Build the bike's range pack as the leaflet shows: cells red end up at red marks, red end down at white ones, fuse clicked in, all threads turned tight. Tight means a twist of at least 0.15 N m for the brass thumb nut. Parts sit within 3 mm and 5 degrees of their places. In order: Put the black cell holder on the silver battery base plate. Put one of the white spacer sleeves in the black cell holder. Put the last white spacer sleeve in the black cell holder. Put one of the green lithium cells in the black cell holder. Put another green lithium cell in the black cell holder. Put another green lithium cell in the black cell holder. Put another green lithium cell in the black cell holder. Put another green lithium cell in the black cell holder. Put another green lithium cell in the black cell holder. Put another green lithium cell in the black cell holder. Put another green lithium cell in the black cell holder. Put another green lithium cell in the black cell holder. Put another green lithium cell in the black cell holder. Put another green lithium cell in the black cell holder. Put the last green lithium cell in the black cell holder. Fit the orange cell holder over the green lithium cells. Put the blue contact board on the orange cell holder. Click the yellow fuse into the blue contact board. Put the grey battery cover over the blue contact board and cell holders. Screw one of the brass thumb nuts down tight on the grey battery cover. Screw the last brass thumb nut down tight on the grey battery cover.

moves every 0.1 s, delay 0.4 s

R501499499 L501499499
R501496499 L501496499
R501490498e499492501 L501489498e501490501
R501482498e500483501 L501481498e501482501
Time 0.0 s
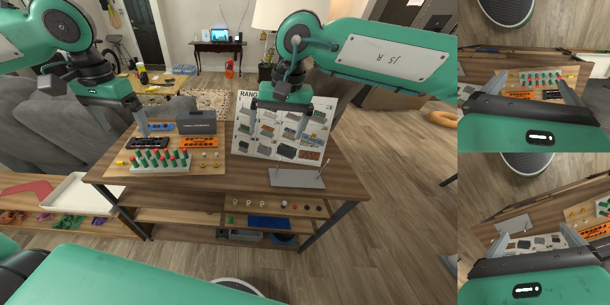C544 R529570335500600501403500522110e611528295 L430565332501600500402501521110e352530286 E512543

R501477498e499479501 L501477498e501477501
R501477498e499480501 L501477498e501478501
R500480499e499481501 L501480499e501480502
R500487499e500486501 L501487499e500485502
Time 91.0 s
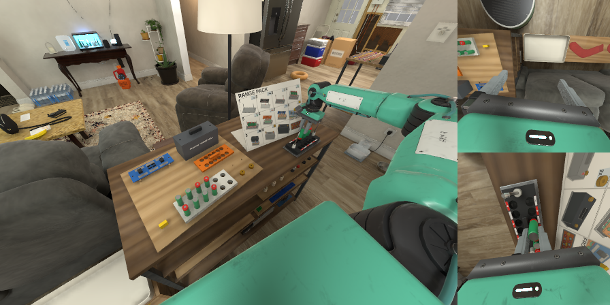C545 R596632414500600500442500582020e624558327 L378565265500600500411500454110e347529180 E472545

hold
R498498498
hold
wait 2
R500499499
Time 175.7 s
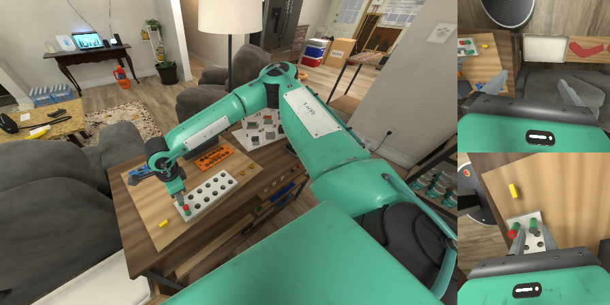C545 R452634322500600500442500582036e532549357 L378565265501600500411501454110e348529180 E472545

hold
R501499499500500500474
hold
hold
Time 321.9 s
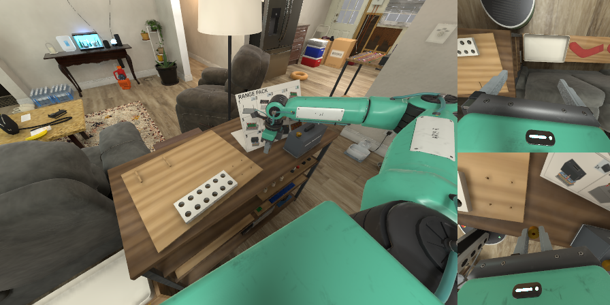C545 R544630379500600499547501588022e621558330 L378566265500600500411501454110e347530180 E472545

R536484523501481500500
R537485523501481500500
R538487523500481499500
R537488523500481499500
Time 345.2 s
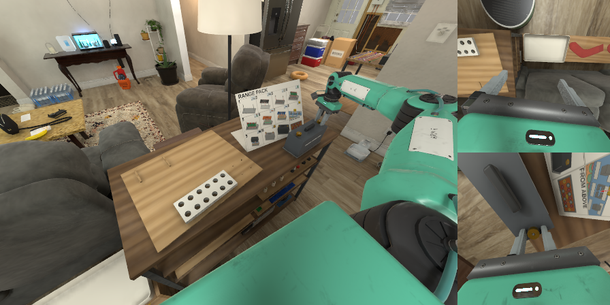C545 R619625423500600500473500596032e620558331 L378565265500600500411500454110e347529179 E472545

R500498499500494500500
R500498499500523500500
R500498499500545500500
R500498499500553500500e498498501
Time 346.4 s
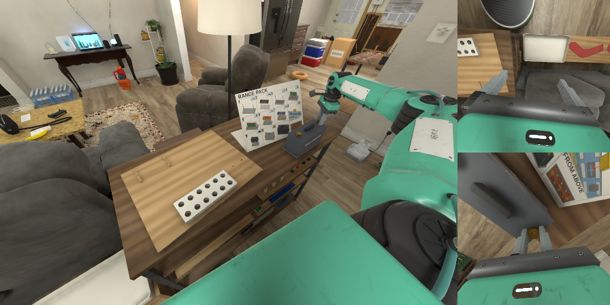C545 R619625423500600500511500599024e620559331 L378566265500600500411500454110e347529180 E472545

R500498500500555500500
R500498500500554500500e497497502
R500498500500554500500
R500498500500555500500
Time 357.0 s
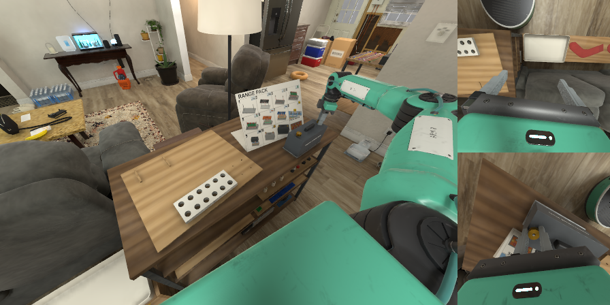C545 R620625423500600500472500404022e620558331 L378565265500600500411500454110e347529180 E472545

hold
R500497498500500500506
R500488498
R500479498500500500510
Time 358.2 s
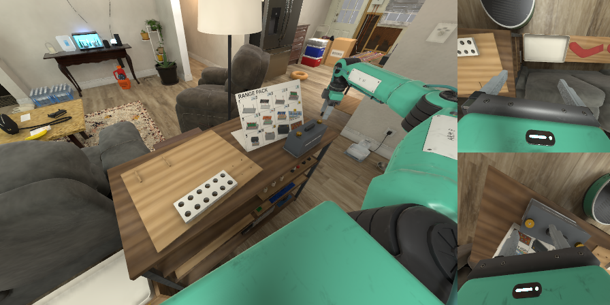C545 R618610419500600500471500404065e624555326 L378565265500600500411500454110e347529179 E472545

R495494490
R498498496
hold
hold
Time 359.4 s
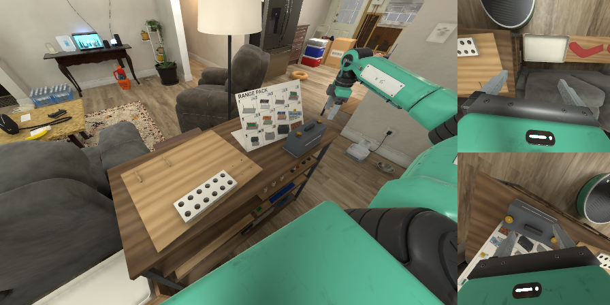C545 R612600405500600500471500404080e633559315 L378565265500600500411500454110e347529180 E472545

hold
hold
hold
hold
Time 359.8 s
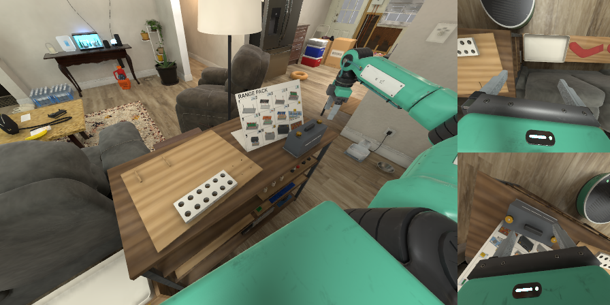C545 R612600405500600500471500404080e633559315 L378565265500600500411500454110e347529180 E472545

done
